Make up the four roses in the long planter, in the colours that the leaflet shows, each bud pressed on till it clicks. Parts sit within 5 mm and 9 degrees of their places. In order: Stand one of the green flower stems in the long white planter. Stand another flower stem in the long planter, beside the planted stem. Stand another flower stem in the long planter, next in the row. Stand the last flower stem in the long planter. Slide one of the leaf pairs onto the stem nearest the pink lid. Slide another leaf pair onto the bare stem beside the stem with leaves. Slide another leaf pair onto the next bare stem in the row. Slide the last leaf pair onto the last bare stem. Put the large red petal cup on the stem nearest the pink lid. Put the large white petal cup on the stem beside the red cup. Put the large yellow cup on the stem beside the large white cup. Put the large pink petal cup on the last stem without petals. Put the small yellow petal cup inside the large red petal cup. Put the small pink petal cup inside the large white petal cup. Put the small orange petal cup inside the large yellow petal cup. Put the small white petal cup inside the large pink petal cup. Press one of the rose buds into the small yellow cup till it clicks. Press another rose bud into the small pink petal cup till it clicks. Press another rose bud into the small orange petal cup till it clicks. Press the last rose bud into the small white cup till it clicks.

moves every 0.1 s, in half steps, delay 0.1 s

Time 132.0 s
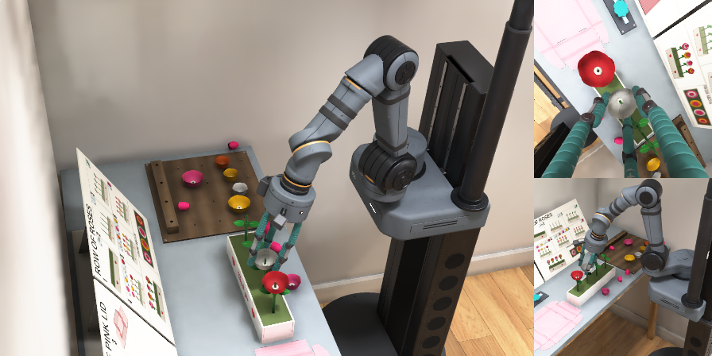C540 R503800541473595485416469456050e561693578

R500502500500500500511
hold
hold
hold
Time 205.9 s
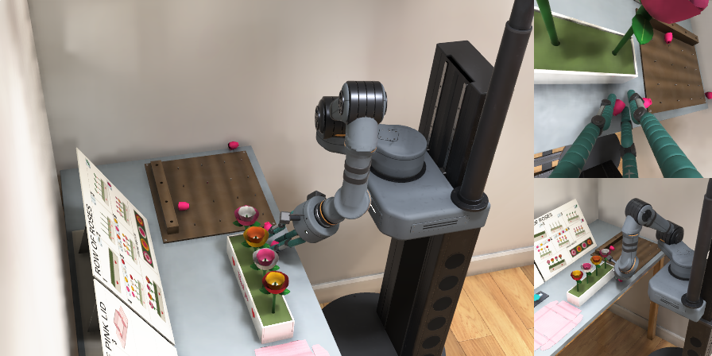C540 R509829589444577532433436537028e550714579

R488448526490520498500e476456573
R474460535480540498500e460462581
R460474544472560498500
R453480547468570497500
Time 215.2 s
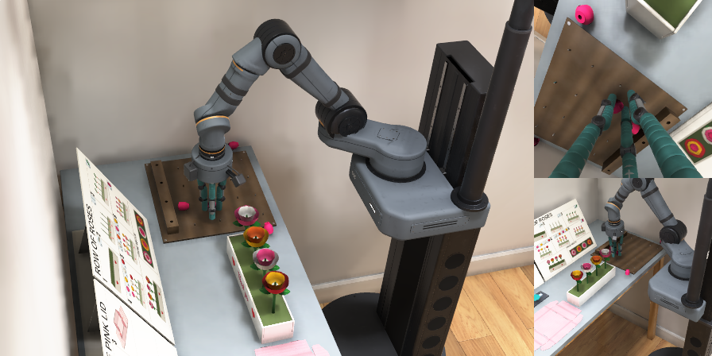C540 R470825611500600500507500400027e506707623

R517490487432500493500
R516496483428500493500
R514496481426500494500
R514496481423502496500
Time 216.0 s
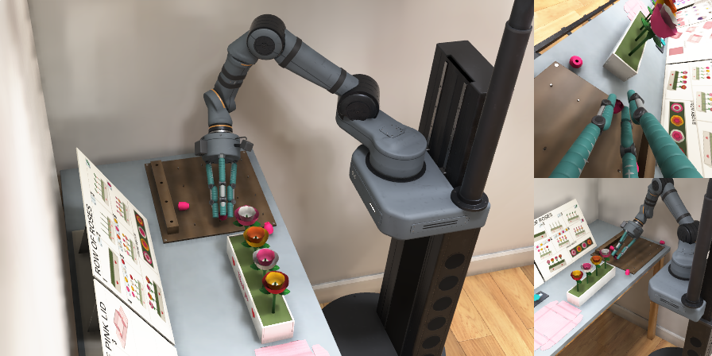C540 R476823604507551414504414449027e497733663

R510500492446502496500
R507506495462502498500
R507512497478502497500
R504514499490502498500
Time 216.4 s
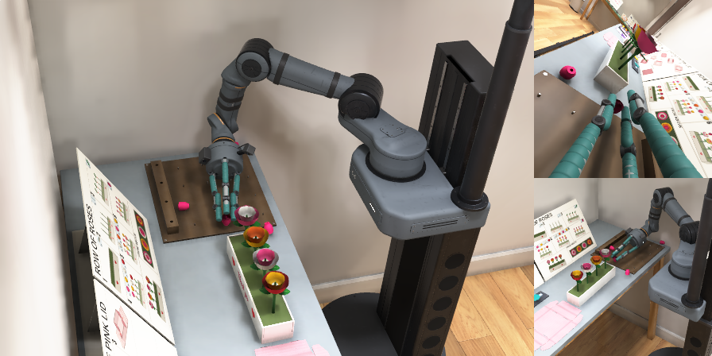C540 R478823603507524403502403476027e493751670

R502510498
hold
hold
hold
R500502500
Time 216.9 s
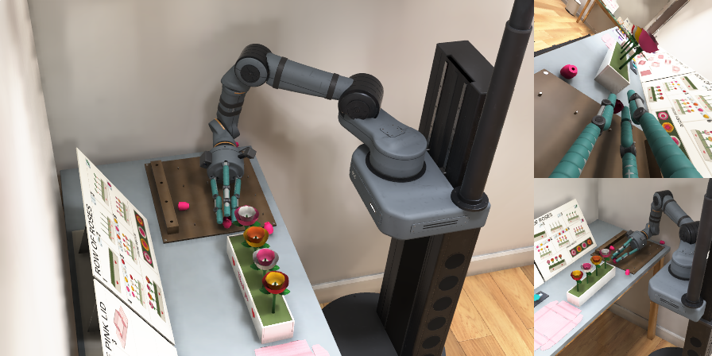C540 R478825603507522403501403478027e493753670

R500506500
R500508500
R500508500
R500508500
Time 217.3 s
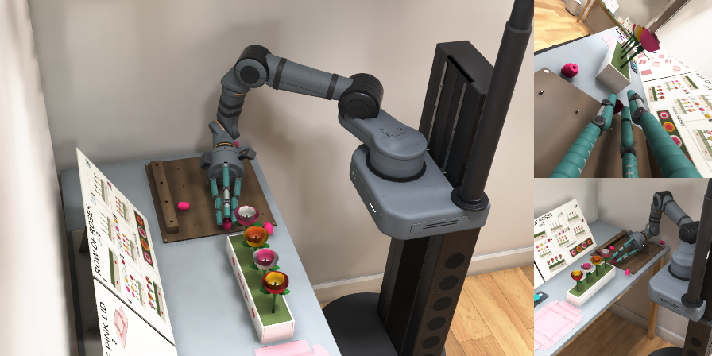C540 R478826603507522403501403478027e492754670

R500510500
R500510500
R500500500
hold
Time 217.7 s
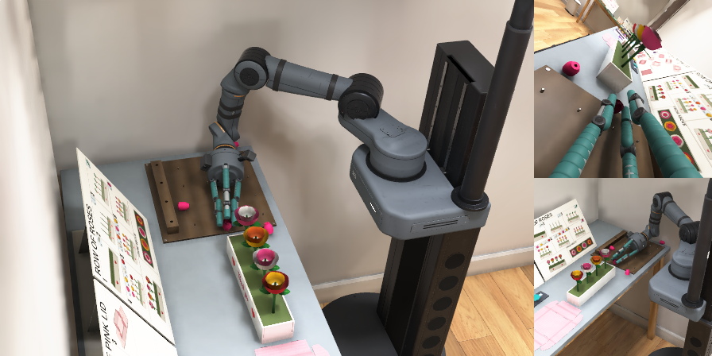C540 R478827603507522403501402478027e492755670

hold
hold
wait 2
R500500500500500500513
hold
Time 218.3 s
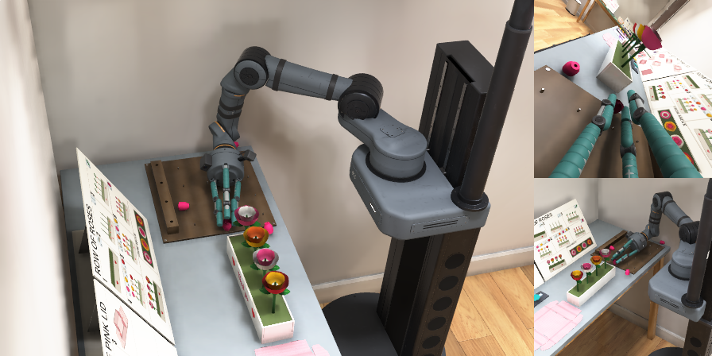C540 R478827603507522403501403478027e492755670

hold
hold
hold
hold
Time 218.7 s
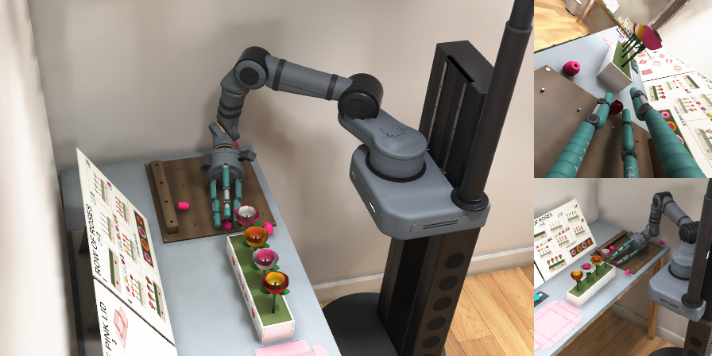C540 R478827603507522403501403478040e492755670

R500482500506498501500
R500466500516498503496
R500476498540496507500
R501494496564494508500
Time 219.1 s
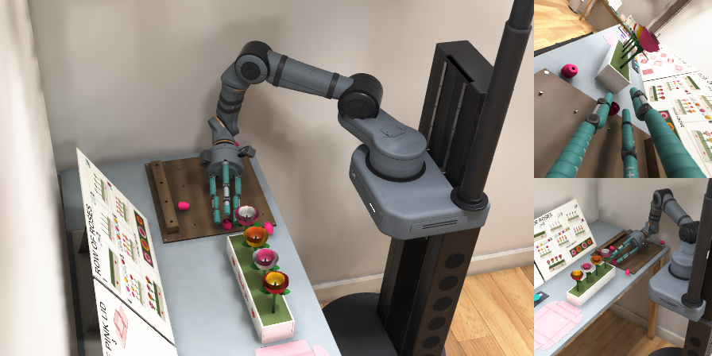C540 R478823603507531405503405469038e495741667

R501504496576494508500
R500506498580494509500
R498506502580494509500
R498506502579494511500
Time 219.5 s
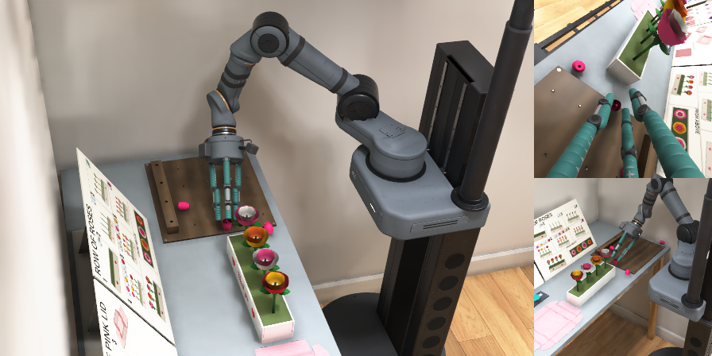C540 R479823603507581442511442420036e505714647

R496504501576494510500
R494500501570494509500
R494500501554496508500
R496502501540496507500
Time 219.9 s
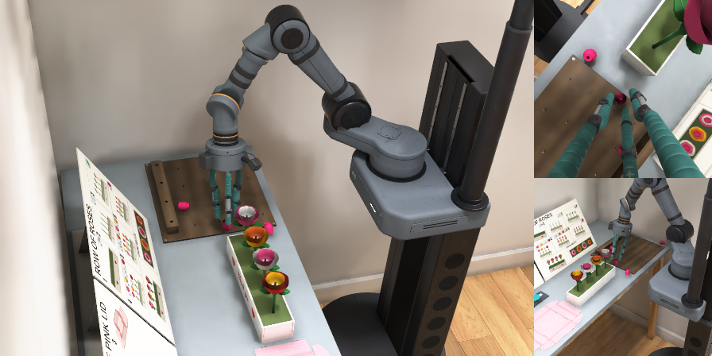C540 R478824603502599486516486402036e511704625

R497502503528498504500
R500502502518498502500
hold
R502500502504500499500
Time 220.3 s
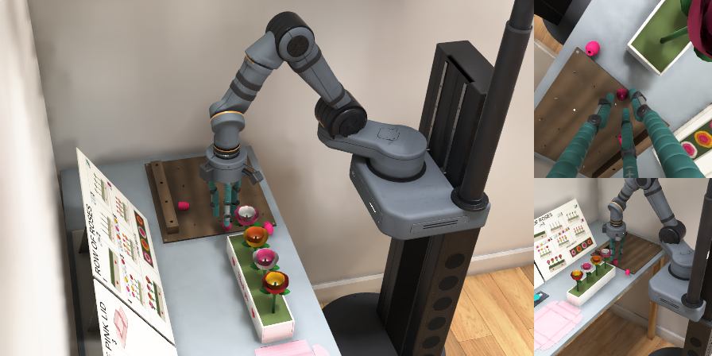C540 R478824603500600499518499402036e511704618

hold
hold
hold
R504512499
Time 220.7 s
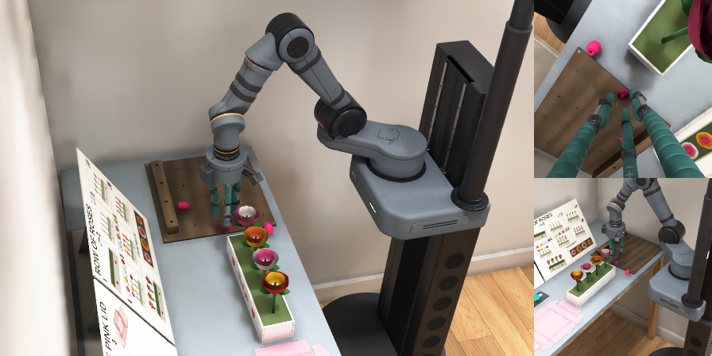C540 R478824603500600500517500402036e511704618

R508520500
R506520499
R502514500
R500508500
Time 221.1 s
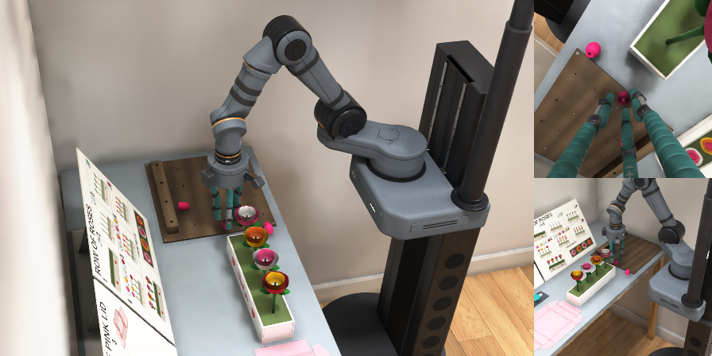C540 R479828603500600500517500402036e509705616

R500504500
hold
R500500500500500500483
hold
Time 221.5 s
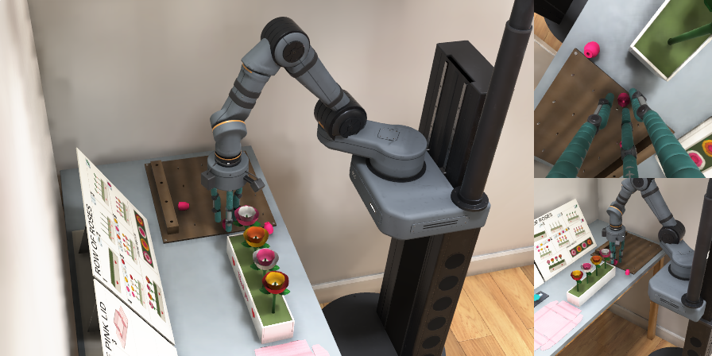C540 R479828603500600500517500402036e509705616

hold
hold
hold
hold
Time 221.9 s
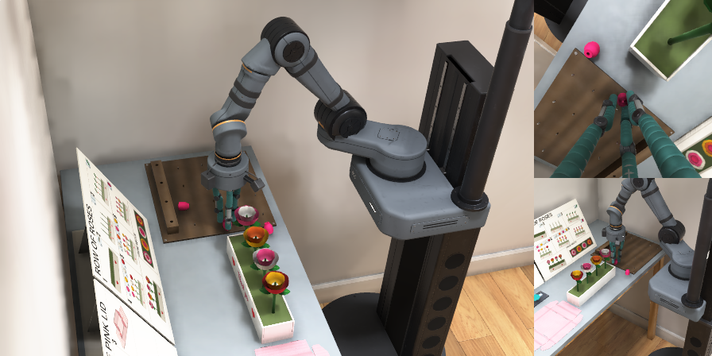C540 R479828603500600500517500402022e509705616

hold
R500500500500500500495
hold
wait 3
R500478500
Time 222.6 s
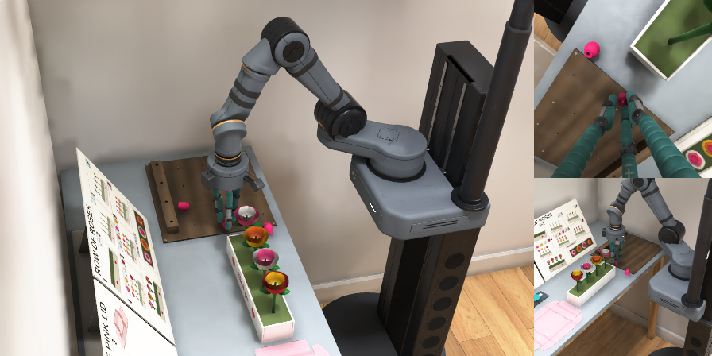C540 R479828603500600500517500402022e509705616

R500452500
R500426502
R500410500
R500404498
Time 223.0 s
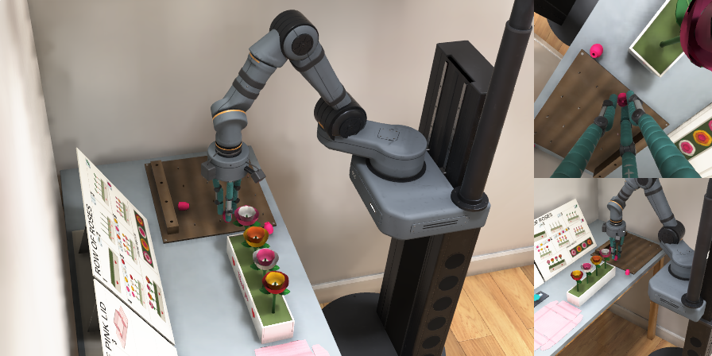C540 R479816603500600500518500402022e519699620

R501404494
R506404483502500498500
R511408470
R517418448
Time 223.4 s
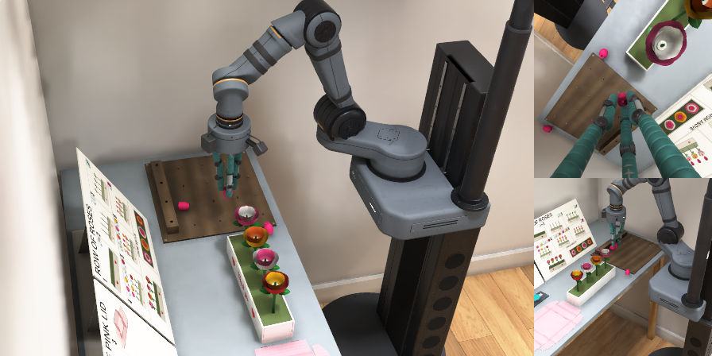C540 R480795600499600500518500402022e529695622

R524430427
R531450404
R538470390
R540490380500500500500
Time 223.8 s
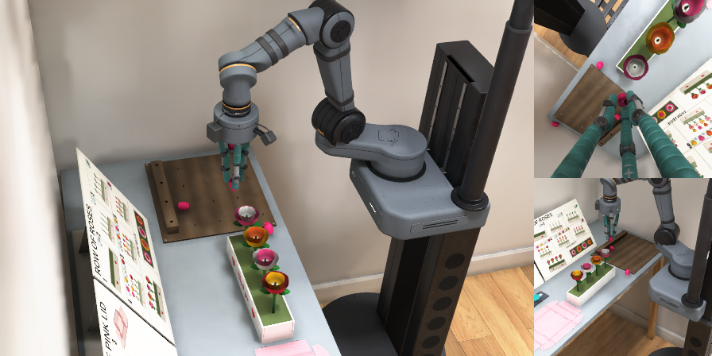C540 R486782584500600500518500402022e533694614

R543504378
R542508380
R540508380
R540510380
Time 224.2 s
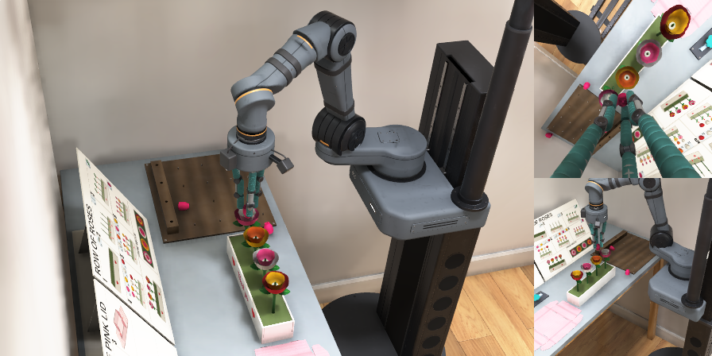C540 R495782558500600501518501402022e532695598

R542510382
R540510390
R533508403
R524510427
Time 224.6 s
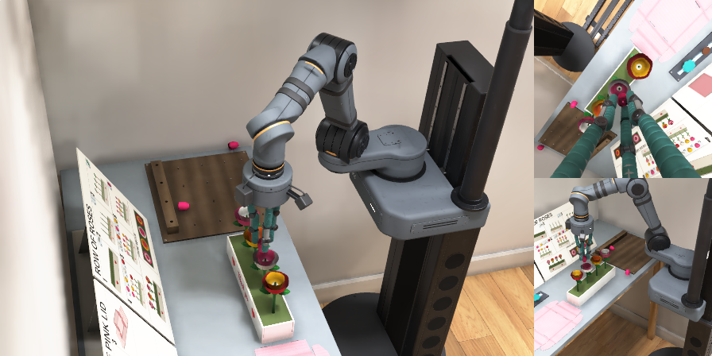C540 R504784531500600501518501402022e532699581

R516512452
R507514475
R502516492
hold
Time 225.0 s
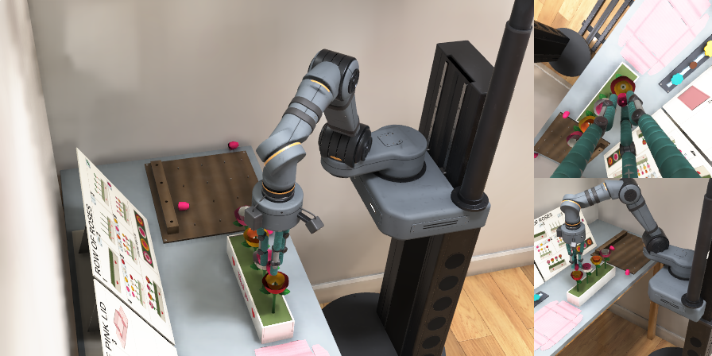C540 R507787524500600501518501402022e533701575

hold
R500500500
hold
hold
hold
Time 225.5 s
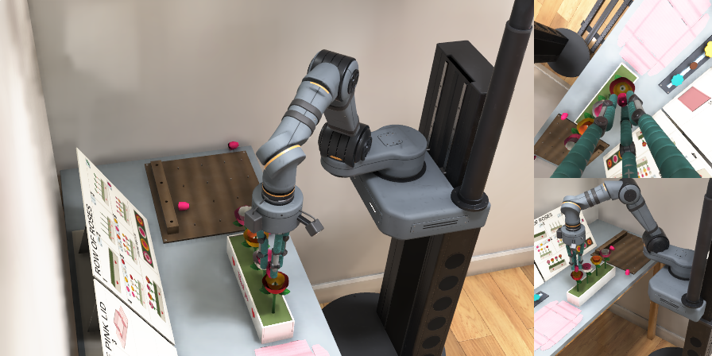C540 R507788524500600500518500402022e533701575

R502500500
R504504499
R507506497
R507506495
R509506496
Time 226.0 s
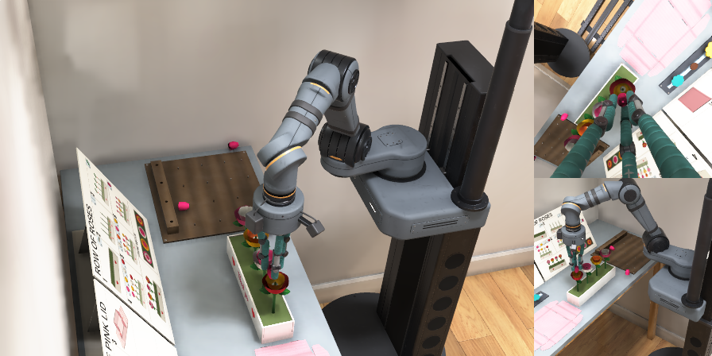C540 R508789524500600500518500402022e533701575

R507506497
R504508499
R502510498
R502510500
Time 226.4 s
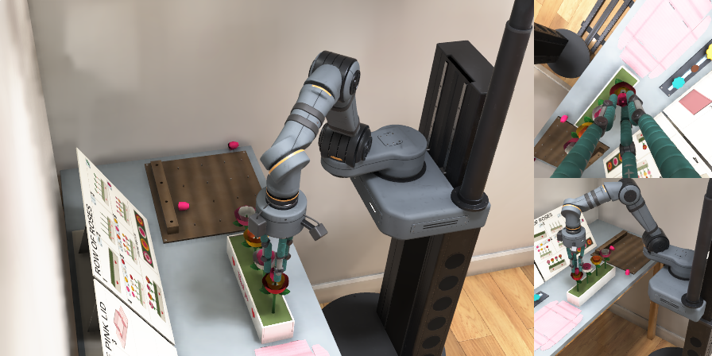C540 R509790524500600500518500402022e533701574

R500510500
R500510500
R500510500
R500508500
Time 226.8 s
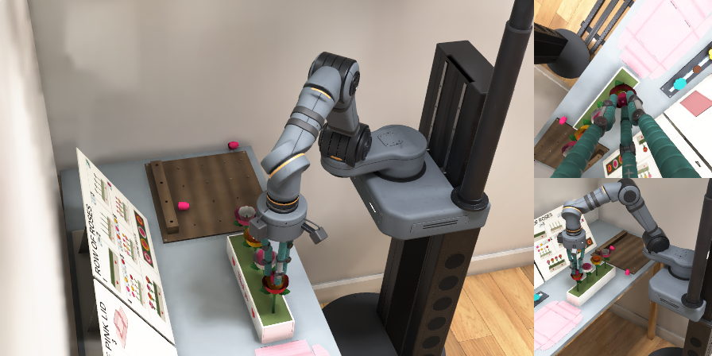C540 R509793524500600500518500402022e533702574

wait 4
R500502500
R500504500
R500508500
hold
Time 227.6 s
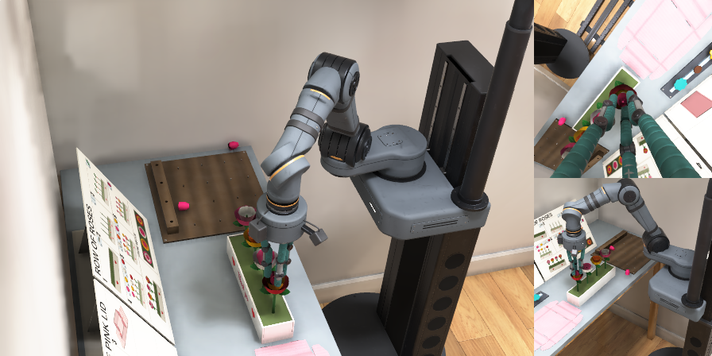C540 R509793523500600500518500402022e533702574

R500512500
R500514500
R500516502
R500518502
